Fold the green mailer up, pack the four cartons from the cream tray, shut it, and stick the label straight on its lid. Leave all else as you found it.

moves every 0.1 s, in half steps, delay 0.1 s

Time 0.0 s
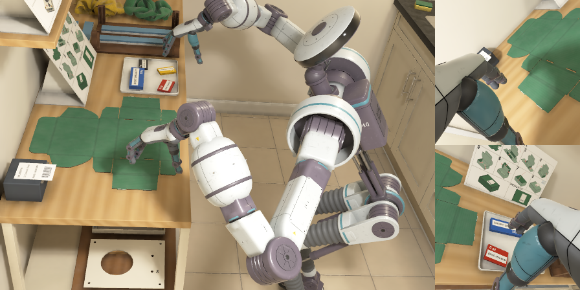C538 R493766729500600500404500529119t521486652i530630654m506630655e584753807 L482770570499600500596501471119t521513652i530370654m506370654e569782491

hold
R500496500 L500496500
R500488500e493510495 L500488500e502488498
R502474500e487512490 L500476500e504474499
R502464500e488502488 L500464500e505462497
R502456500e490490486 L502456498e505452497
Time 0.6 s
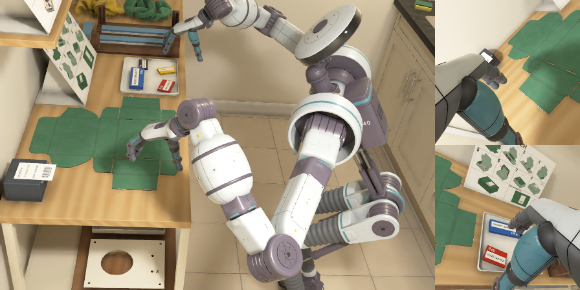C538 R493761729500600500404500529119t521486652i530630654m506630655e583754805 L482766570499600500596501471119t521513652i530370654m506370654e569777491

R500446498e488482486 L502446500e505442495
R500440498e488476484 L500440500500500502500e505434495
R500444500e492472487 L500444500e505438495
R500452500e496470489 L500450500e505446497
R498452500502500502500e495468491 L500450500e505446497
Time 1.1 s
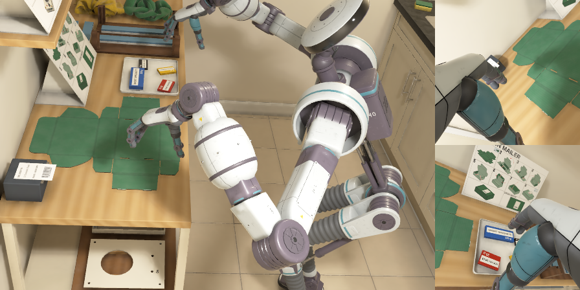C538 R493747729500600500404500529119t521486652i530630654m506630655e580748802 L483752570498600500596502471119t521513652i530370654m506370654e570761490

R498454500e497470491 L500454500e505450497
R500454500e497468491 L500454500e505450497
R502456500e499466492 L500456500e504454499
R500454500e499466492 L500454500e504452499
R500450500e498462489 L500452500e505446497
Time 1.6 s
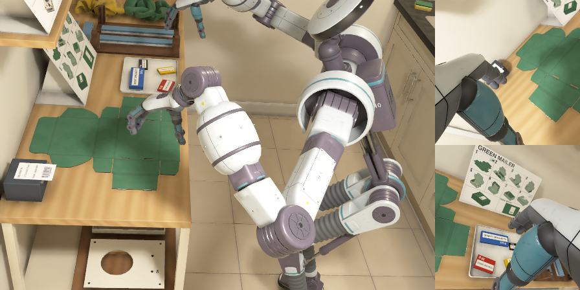C538 R493735729499600500404499529119t521486652i530630654m506630655e580740800 L483740570498600500596501471119t521513652i530370654m506370654e571748489

R500454500e499464492 L500452500e507448497
R500452500e499464492 L500452500e507446497
R500454500e502464490 L500454500e507448497
R500452500e504462490 L500454500e509446497
R502454500e504462488 L500454500e509444497
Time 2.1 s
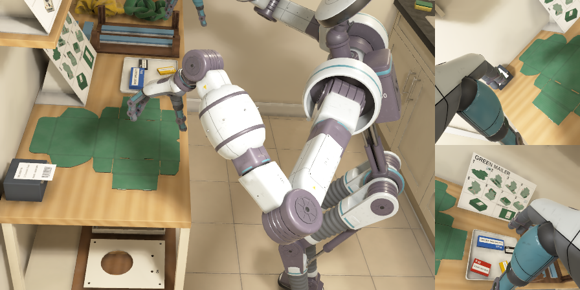C538 R493723729499600500404499529119t521486652i530630654m506630655e580730797 L483728570498600500596502471119t521513652i530370654m506370654e572734489

R500452500e504462488 L500452500e511440496
R500458500e504466486 L500456500e511440496
R500468500e508474487 L500466500e513448496
R498482500500500498500e510482487 L498478500e512460498
Re504498486 L498492502500500498500
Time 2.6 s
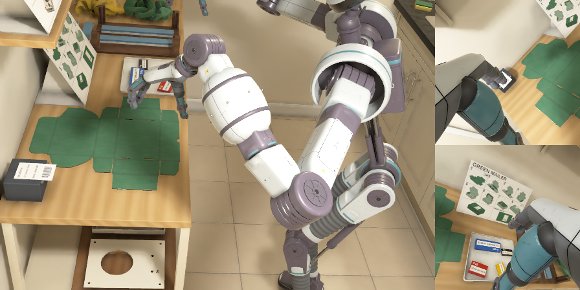C538 R493713729499600500404499529119t521486652i530630654m506630655e581722794 L483718570498600500596501471119t521513652i530370654m506370654e575719487

R498506500498500498500 L498502502
hold
R498498502
hold
hold
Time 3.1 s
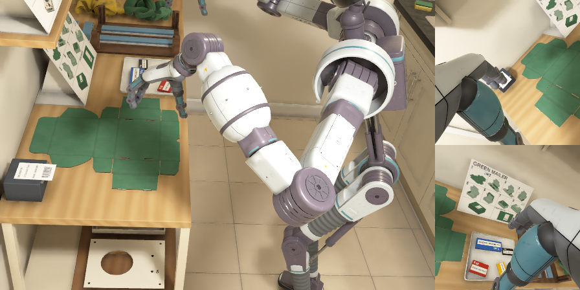C538 R492714729501600500404501529119t521486652i530630654m506630655e582724793 L482719571500600500596500471119t521513652i530370654m506370654e576718487

hold
B500498508
B500494523
B499489541
B499484556
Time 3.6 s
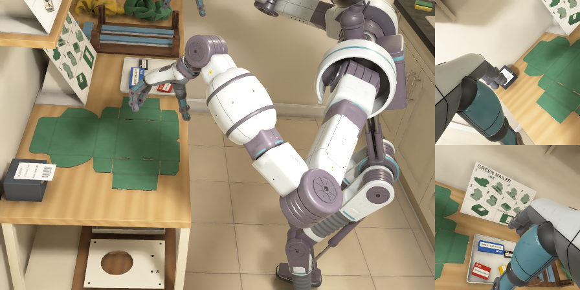C538 R488714722501600500403501523119t521486652i530630654m506630655e574724791 L487719563500600500597500477119t521513652i530370654m506370654e585718485

B499481567
R504496501 B500480572
B500480571
B500482564
B499485553
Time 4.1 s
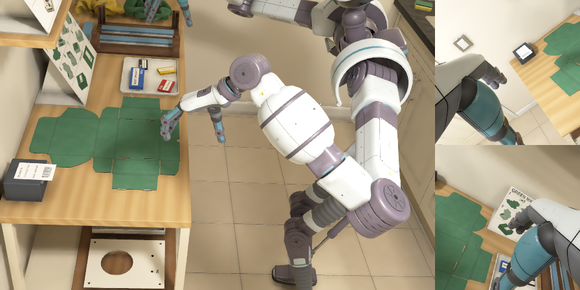C538 R477714691501600500400501499119t521486652i530630654m506630655e544724778 L513718536499600500600501500119t521513652i530370654m506370654e627718484

L500500500 B499490538
B500495520
hold
hold
hold
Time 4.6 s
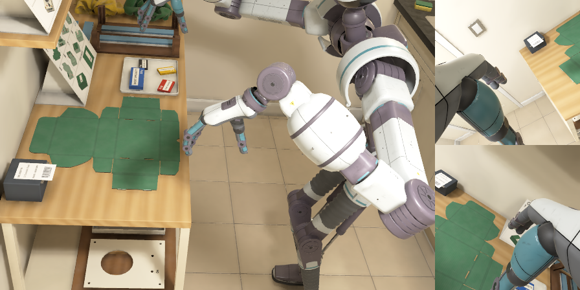C538 R475714681500600500400500492119t521486652i530630654m506630655e535724773 L522719530499600500600501507119t521514652i530370654m506370654e639718485

hold
hold
hold
hold
hold
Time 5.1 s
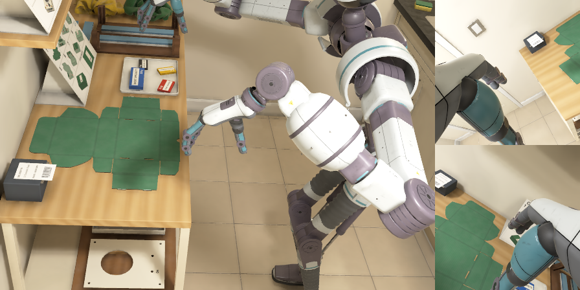C538 R475714681500600500400500492119t521486652i530630654m506630655e536724773 L522718530499600500600501507119t521514652i530370654m506370654e639718485

hold
Li499500500m500503500
Li497500500m500524497
Li494500500m501558479
Li493500499m502567450
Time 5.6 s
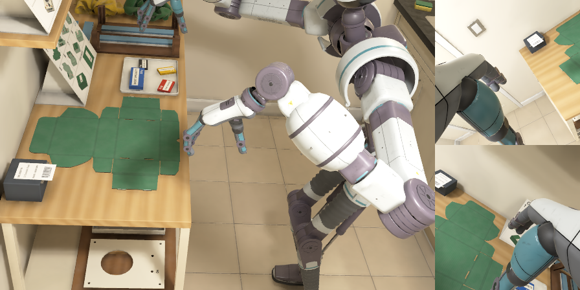C538 R475714681500600500400500492119t521486652i530630654m506630655e535724773 L522718530499600500600501507108t521514652i527370653m506400650e639718485

Lm502546446
Lm502517462
hold
Lm500501495
hold
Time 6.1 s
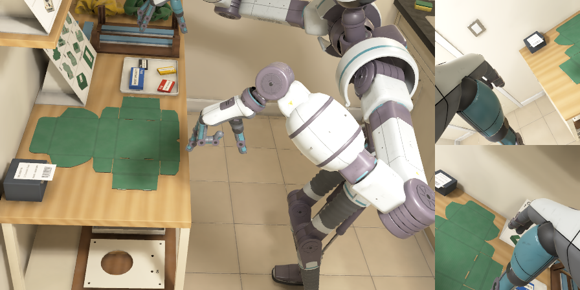C538 R475714681500600500400500492119t521486652i530630654m506630655e535724773 L522718530499600500600501507083t521514652i522374654m508445593e639718485

Ri499500500m500497500
Ri497500500m500476497
Ri494500500m501442479
Ri493500499m502433450
Rm502454446
Rm502483462
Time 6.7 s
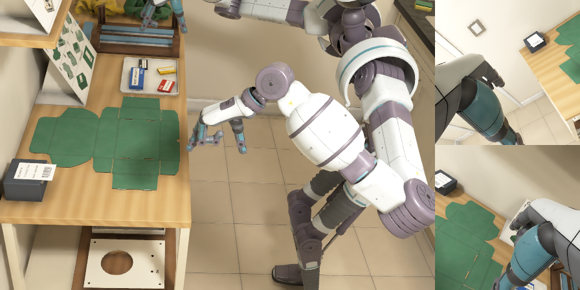C538 R475714681500600500400500492088t521486652i523627654m507562619e535724773 L522718530499600500600501507083t521514652i522374654m508446593e639718485

Rm501496485
Rm500499495
Ri499499500 Li499501500
R494510501500498500500t500504501i499495500m500500499e506498511 L489510508500502500500t500496501i499505500
R485524504500494502500t500507501i500493500e514494525 L474522520500506502500t500493501i500507500
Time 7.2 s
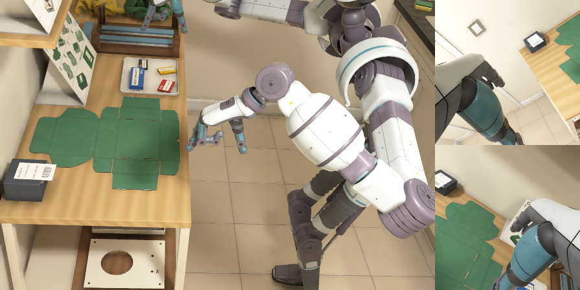C538 R475714681500600500400500492082t521486652i521623655m508554593e536723773 L522719530499600500600501507082t521514652i521377655m508446593e639717485

R478534509500490502500t500510501i500493499e521494532 L463530528502510502500t500490501i500507499e488480498
R476538510498490502500t500510501i500494499e520506528 L458534532502510502500t500490501i500506499e461534506
R470546511497488504500t500510500i500493499 L445544542501512504500t500490500i500507499e428580517
R462562510497484504500t500511500i500492500 L431560552501516504500t500489500i500508500
R455566513497482504500t500511500i500490496 L424564559501520504500t500489500i500510496
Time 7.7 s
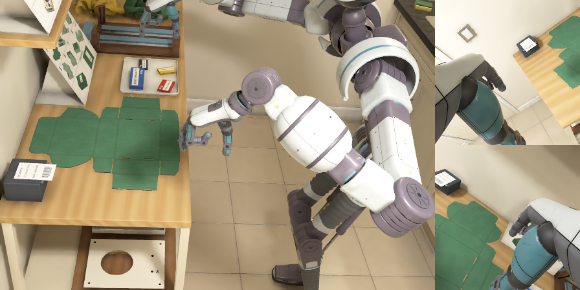C538 R469724683499600499401498483060t522502653i521610655m508554593e541726780 L512728538498600501600502498060t522498653i521390655m508446593e627726488

R457566515497482504500t500509499i501490490e524548514 L424564559501520504500t500491499i501510490
R459568516497482506500t500509493i502490485e525550510 L426562559501518504500t500491493i502510485
R459568514497480506500t502510486i503491485 L428562559501518504500t502490486i503509485
R459566514497480506500t502510483i501496492 L426562559501518506500t502490483i501504492
R457568513497482506500t501505489i501496496 L426566557501518506500t501495489i501504496
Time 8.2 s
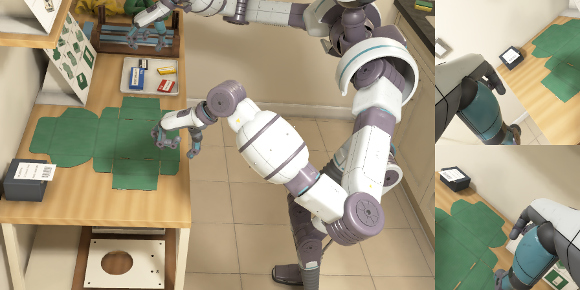C538 R458740686496600497406495467034t523519644i524593637m508554593e546737782 L492743553495600503598505482034t523481644i524407637m508446593e608744498

R457570515497482506500t500505493 L426566557501518506500t500495493
R457566515497482506500t500502500i500499500 L426564557501518504500t500498500i500501500
R459568514497482504500t501508497i501494498m500500497 L426564557501518504500t501492497i501506498m501500497
R459568514497482504500t500500498i500500499m501500500 L426564557501518506500t500500498i500500499m501500500
R457568513497482506500t500499500i500499499m500500501 L426564557501518506500t500501500i500501499
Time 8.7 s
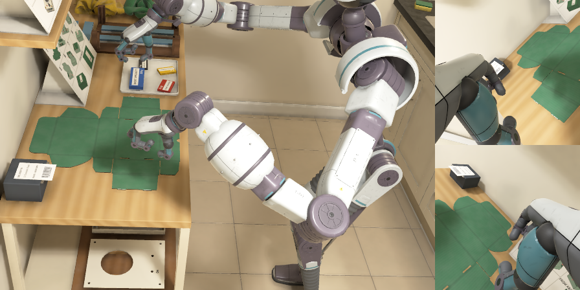C538 R448758690493600495412492453024t524527634i525588635m508554591e550744783 L473760567492600505594509466023t524473634i525412635m509446592e592756510

R457566513497482506500t500498500i500503501 L426564557503518507500t500502500i500497501
R457566513497482506500 L426564557503518507500
R459568516497482504500t500501499 L426564555501518504500m499500500
R459568514497482504500e498516488 L426564555501518504500
R457566513497482506500 L426562557501518506500
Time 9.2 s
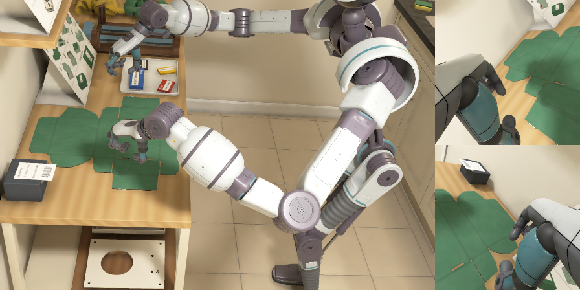C538 R437775693491599491422488439026t524526634i525590635m508554593e550749780 L454776582490599507587512451026t524474634i525410635m508446593e578764525

R457566513497482506500 L426564555501518506500
R459568514497482504500 L426566555501518506500
R457568513499482504500 L424562555503518507500
R459564514499484506500 L429562553503516505500
R472544508499490504500 L452542535501510504500
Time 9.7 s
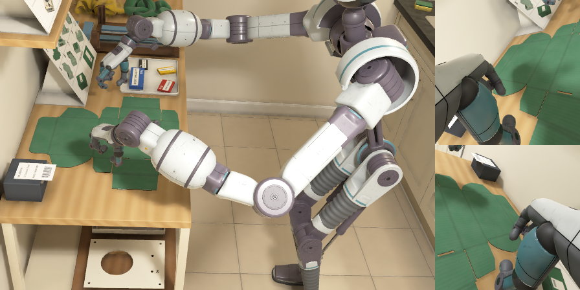C538 R426792696490599488433484427026t524526633i525590635m508554593e547755772 L435792597488599511577516438026t524474634i525410635m508446593e564767543

R489518504500496502500
L500498498500500502500
hold
hold
hold
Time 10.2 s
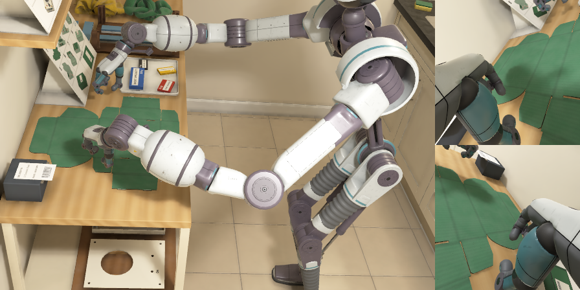C538 R424795697488598487436483425026t524526633i525590635m508554593e547755770 L431795600487599511575517436026t524474634i525410635m508446593e562767545

R498502502 L496502499
R498502502 L496502499
hold
hold
R501528492 L499528504
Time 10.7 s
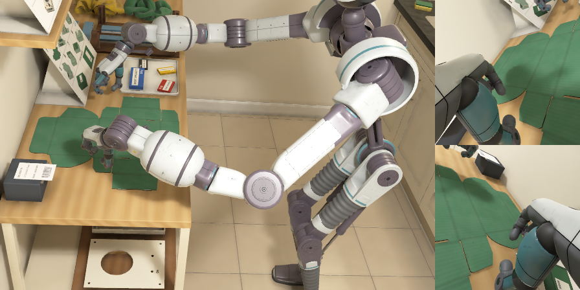C538 R423796697489598487436483426026t524526633i525590635m508554593e547755770 L430795600487599511575517436026t524474634i525410635m508446593e561767545

R502558486 L498556510
R503580484 L498576512
R500572490 L497566508
R501548494e503514492 L499546504
R504528499 L502526502
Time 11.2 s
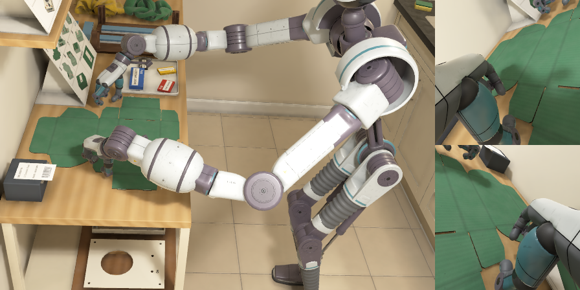C538 R423810694489598487436483426026t524526633i525590635m508554593e548761766 L430809602487599511575517436026t524474634i525410635m508446593e563772549

R502510502 L502512500
R500510502 L502512500
R500510500
hold
L498510500t501501501
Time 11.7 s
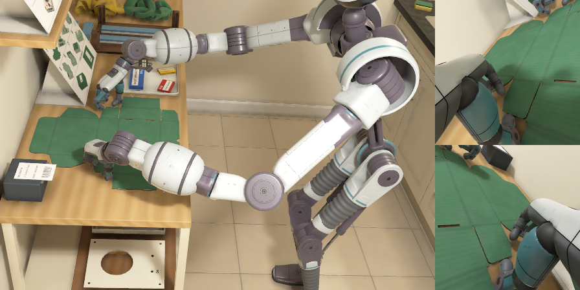C538 R424812694489599487436483426025t523527632i525590635m508554593e548761767 L430811602487599511575517436025t523473632i525410635m508446593e563773550

hold
Rt501498501
R499508496 L499508504
R498508489t501498502 L498506510t501502502
R498508486 L497504516
R501508484t502499502 L497504518
R501506484500500500500 L497504516500500502500t503501501
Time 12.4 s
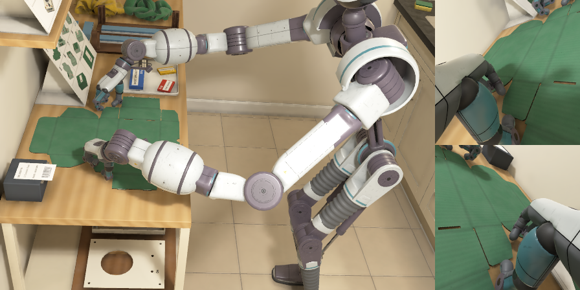C538 R424812693489599488436483425027t523526633i525590635m508554593e547761766 L430811603487599511575517436027t522475634i525410635m508446593e562773550

R500500486504500501500 L498498514496500501500
R499498484506500501500t505500501 L497496508494500499500t505499500
R500500478t506501500 L498496500t506498500
R503500470t506502499 L500496490t506497499
R504500462t507503498 L504498478t506496498
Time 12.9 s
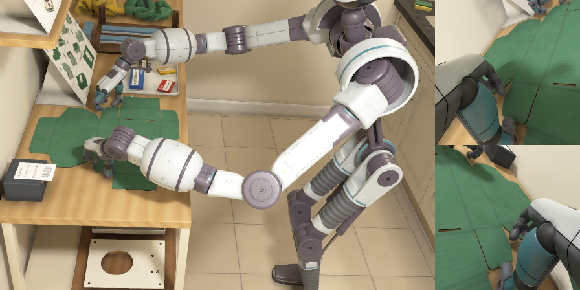C538 R424811692489599491436486424029t521523635i525590635m508554593e546761765 L430810603488599507574514434029t522477635i525410635m508446593e562772550

R503500458t507504498 L502498476t506496498
R502500462 L501500482t507495497
R503496472502500500500t507505497 L501496496498498500500
R502490478510502502500 L501488508490498500500t507494497
R501482480516502503500t507506497 L499480516482498499500t507494497e486478496
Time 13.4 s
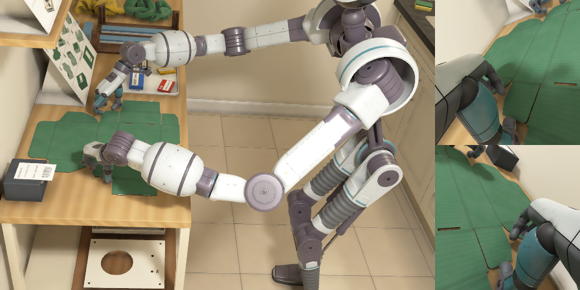C538 R424811686488599493437487424029t523523635i525590635m508554593e545761763 L430810597488599506574513434028t523476634i525410635m508446593e563771547

R504478478522502502500t507506497 L499476520478498498500
R504478476524502502500t507507496 L498478522474498498500t507493496
R503480472528502501500 L498482526472498497500
R503482468528502501500t508507497 L497482528472498497500t507493497
R501482466528502503500t508506497 L497482532472498499500
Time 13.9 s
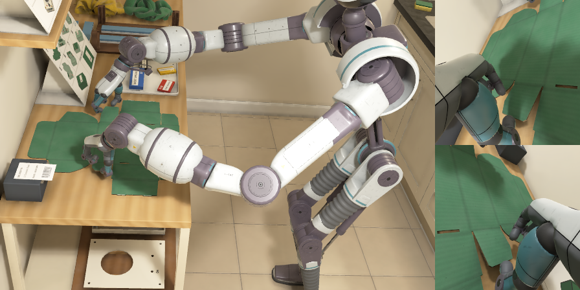C538 R424805685487598514437502423027t523525633i525590635m508554593e540754760 L430804598489598485574498433027t524475633i525410635m508446593e557764548

R502486464526502502500 L497484534474498498500
R502486462522502502500t508506497e474478472 L494486536478498498500
R500486460t508506498 L494486536t507494498
R500488460500502500500t508505499 L494488536500498500500
R500492462490502500500 L494492536510498502500
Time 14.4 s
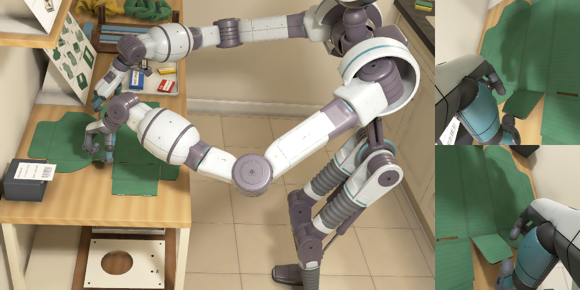C538 R425798680485594530436514424024t524528631i525590635m508554593e534749755 L430797603490594468574486435024t525472631i525410635m508446593e552759552

R500496464484502499500 L494494536516498503500t505496501
R505492493480502499500t505502502 L505488509520498501500t504498502
R518480537474502498500t504500503 L522476465526500502500t503499503
R536480581472502499500t502498504 L546478426530500503500t501502503
R555490596471500501500t496496502 L569488414528498504500t496504502
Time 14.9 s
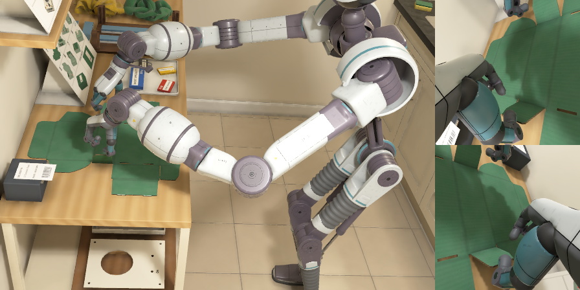C538 R427795679488598514436503423021t531531632i525590635m508554593e540752764 L432793604489598484574497433021t530469632i525410635m508446593e558763545

R571510599474500500500t494496501e587518611 L585510412524498502500t495504501
R573524601476500498500 L585522411524500502500
R569526600476500496500t497498500 L581526410524500500500t498502500
R567528600476500496500 L581528410524500500500
R554520578482500497500 L566522430518500499500
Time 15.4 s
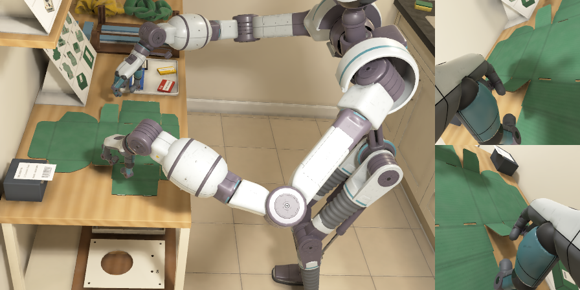C538 R444797702488599493436487424026t525526633i525590635m508554593e563755790 L452796583487599505575513435025t525473633i525410635m508446593e584770525

R531510544490500498500 L536510463510500500500
L509502491
hold
hold
R500502500
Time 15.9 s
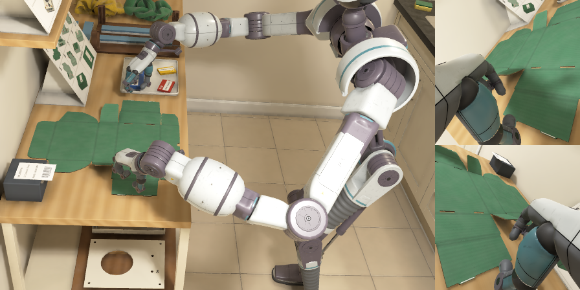C538 R449799710488598487436482425026t524526633i525590635m508554593e568755794 L459798577487598511575517436026t525474633i525410635m508446593e590771521

hold
R504500501 L504498501
R504500499 L506500499
R504500499 L504500499
hold
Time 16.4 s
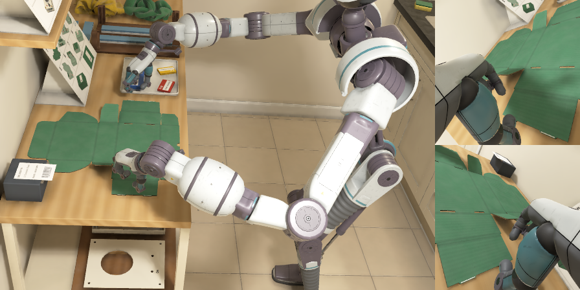C538 R450799710488598487436483425026t524526633i525590635m508554593e569755794 L460797576487598511575517436026t525474633i525410635m508446593e590771521

hold
hold
R500522500 L500524502
R498544498 L501546504
R498562498 L501562506e511516508
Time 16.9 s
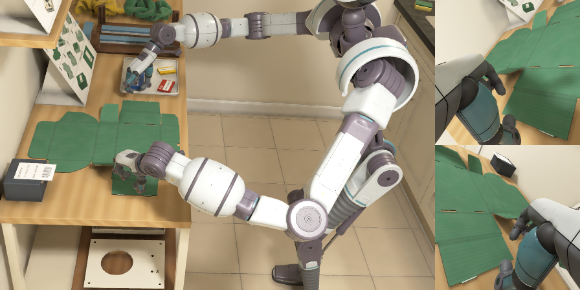C538 R450803710489599487436483425026t524526633i525590635m508554593e569757794 L460802577487598511575517436026t525474633i525410635m508446593e591772522

R498554498 L499554504
R500538500 L500538500
R502524500 L502526500
R500510500 L500512500
R500510500 L500510500
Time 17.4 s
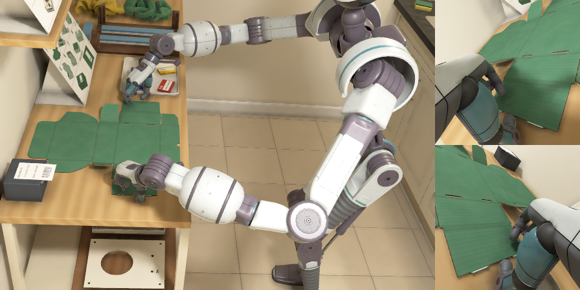C538 R450812709489598487436483425026t524526633i525590635m508554593e570760792 L460810577487598511575517436026t525474633i525410635m508446593e592774523

R500510500
L500504500
hold
Lt499500500
Rt500500501
R499504496 L499504504
R500504490 L498504510
R499504484 L497504516t500501501
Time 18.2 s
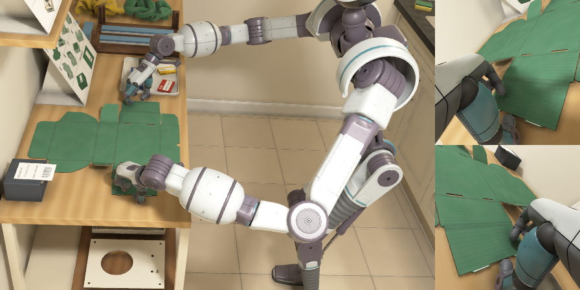C538 R450812709489599487436483425025t524527633i525590635m508554593e570760791 L460811578487599511575517436025t523473633i525410635m508446593e592775523

R501504484t500499501 L497504516
R501500484500500500500 L497500516498500500500t502500501
R500496486504500501500t503500501 L496496514496500499500
R498490486510500502500t504501500 L496490514492500501500t505499500
R500484486514500502500t505502499 L498484514486500500500
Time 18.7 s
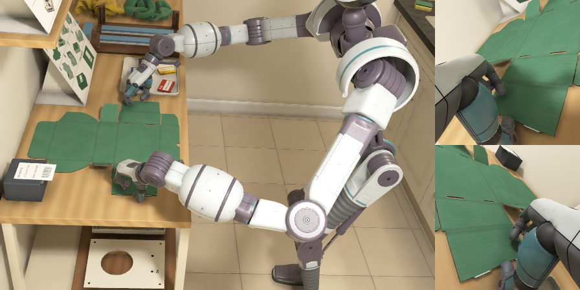C538 R450811707489599490436485425028t521524635i525590635m508554593e568760791 L460810579488599508575515435028t521476635i525410635m508446593e591774524

R503478484518500501500t506503499e480478497 L499478516480498499500t506497498
R503478484522502502500t507504498 L499476516478498498500t507497498
R501478480526502502500 L501478520476498498500t507496497
R502482476528502503500t507505497 L498480522474500498500t507496497
R503480472528500501500t507505497 L498480526472500497500t507495497
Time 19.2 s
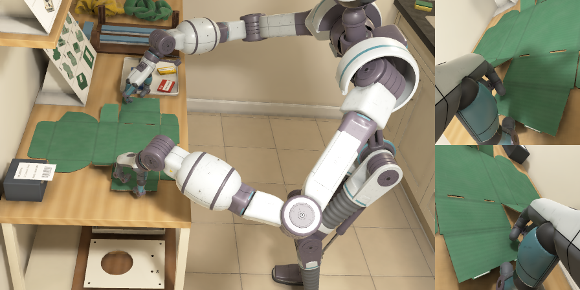C538 R450806707487599508436498423029t521523635i525590635m508554593e563755789 L460805580489599490575502434028t522476634i525410635m508446593e585769524

R503480470528502501500t508506497 L497478530470498499500
R503480468526502502500t508506497 L497480532474498500500t507495497
R503482466522502502500t508506497 L497480534480498499500t508495497
R502482464t508506497 L497482534488498498500
R502484464500502500500t508506497 L496484536498498500500
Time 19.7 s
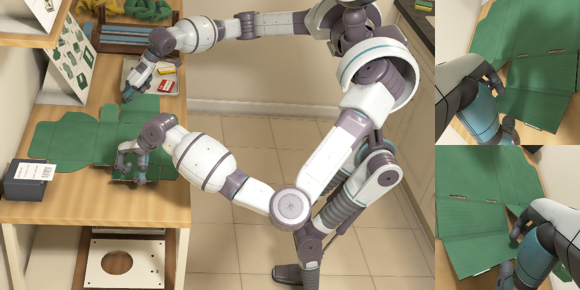C538 R451800702485594529436514424026t523526633i525590635m508554593e555752784 L459799584490594469575486435026t524474632i525410635m508446593e577766528

R501488466490502500500 L496486536510498502500
R503490466484502499500t506504500 L497488534516498501500t505497500
R502494474486500500500t504502501 L498492526516500501500
Rt503500502 L497498516t502500502
Rt501499503 Lt501501503
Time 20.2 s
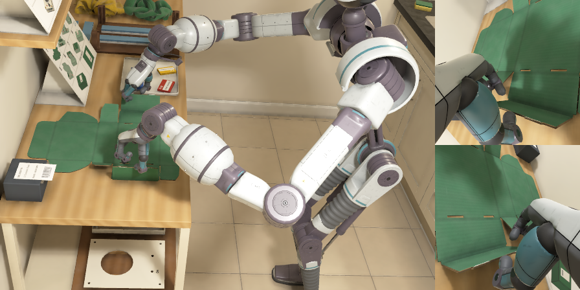C538 R451796695486597521436508423022t529530630i525590635m508554593e555753782 L459795591490597477574491434023t528471631i525410635m508446593e576767529

R500504498t500498503 Lt500501503
Rt499497503 Lt500502503
Rt499497502 Lt500502502
Rt500497502 Lt500501502
R500506500t500500502i500499500
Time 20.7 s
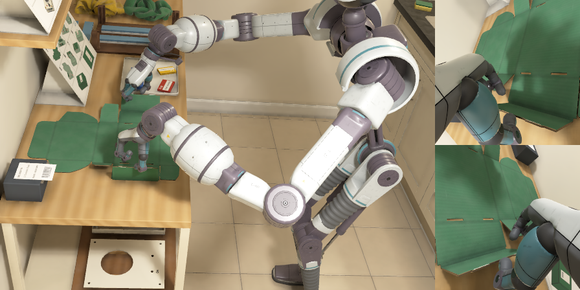C538 R451795695486597521436508423024t526528633i525590635m508554593e555753782 L459794592490597477574492434025t526473633i525410635m508446593e575767529

R498488500492498497500t499504501i500496500 L497492493506498503500t500501501
R498462502483492493500t499505500i500495500 L495476483514498502500
R496446485479486491500i500495500 L481472483518500503500
R498452459480480487500t500502499i501495500 L463482492520500501500t499500499
R498472435484474483500i501495500 L449502504520500501500
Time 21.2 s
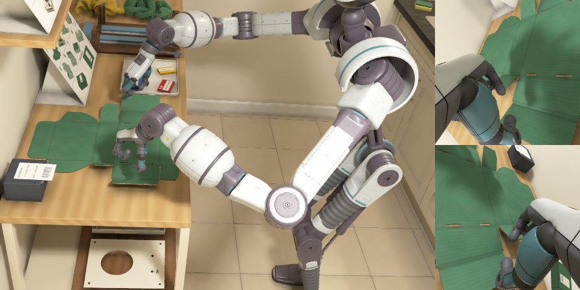C538 R451788693490599510442502418018t524532634i525585635m508554593e553751782 L456790590489598485575499433026t525474634i525410635m508446593e576766529

R493484428486472484500t500502500i501495500e454496448 L442512509518500501500
R491496418490472488500t500503500i500495500 L441514513518500503500
R492514412493472491500t500503500i500495500 L443512513518498503500
R491524407497472495500t500503500i500495500 L443510511518498503500
R490532409500474498500t500503500i501495500 L443510511518500503500
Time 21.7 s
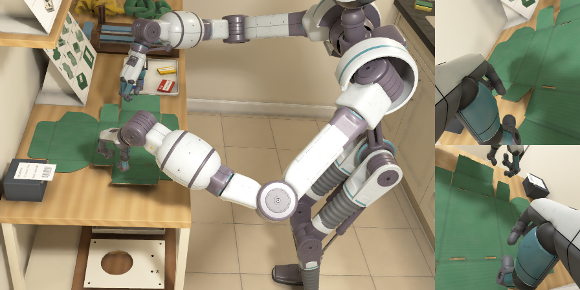C538 R450787672500600500464500407010t524535633i526577635m508554593e541752765 L442792593488599502575510435026t524474633i525410635m508446593e568768538

R488538409500476500500t500503500i501495500 L443514511518500503500
R488540411500476500500t500504500i501495500 L443514513518500503500
R489546415500476500500t500504500i501495500 L460510510512500502500
R490554423500478502500t500504500i500495500e476508425 L481504505
R495570444500484502500t500504500i500495500
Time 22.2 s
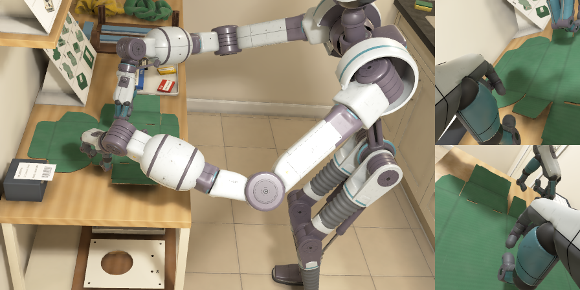C538 R447797650501600500485500401001t524540633i528569636m508554593e533755744 L429795596487598515574519436026t524474633i525410635m508446593e562768546

R499582471t500505500
R501576492t500505500
R500556500t500505500
R498532502t500505500
R500530500t500505499
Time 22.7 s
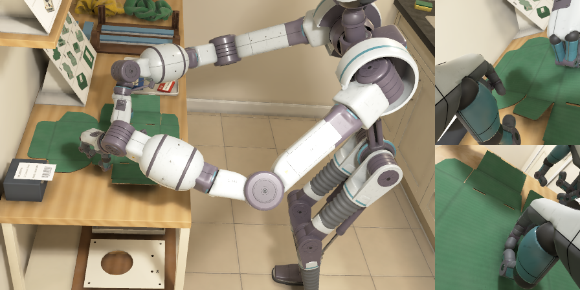C538 R447812644500600500490500400000t524547634i528565635m508554593e534760738 L429795596487598515574520436026t524474633i525410635m508446593e562768546

R502532500t500501499
Rt501508496i501492497m500500497
Rt503515492i503486492m500499496
Rt503519489i503483490
Rt503519490m500500496
